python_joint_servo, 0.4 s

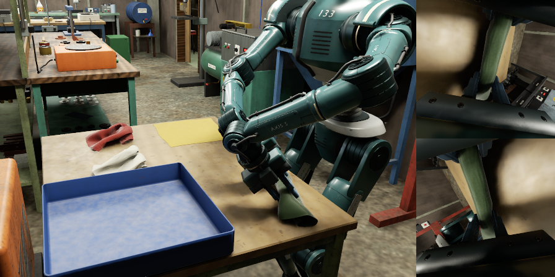R joints 59 -18 -85 44 98 -87 -12, 319 181 37, -61 20 -77, 72 -25 -64, 28. L joints 78 40 -112 83 100 -96 -67, 360 287 38, -59 23 -77, -72 27 64, 27. Torso joints 434. Base. Camera 873 958 518, -37 -85 -37, -92 40 2
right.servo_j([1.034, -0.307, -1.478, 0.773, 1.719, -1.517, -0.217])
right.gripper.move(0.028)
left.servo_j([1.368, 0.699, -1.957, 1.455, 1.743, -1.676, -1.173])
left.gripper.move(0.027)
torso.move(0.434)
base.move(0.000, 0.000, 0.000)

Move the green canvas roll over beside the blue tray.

right.servo_j([1.040, -0.333, -1.469, 0.697, 1.723, -1.529, -0.274])
right.gripper.move(0.022)
left.servo_j([1.359, 0.669, -1.948, 1.399, 1.745, -1.679, -1.195])
left.gripper.move(0.023)
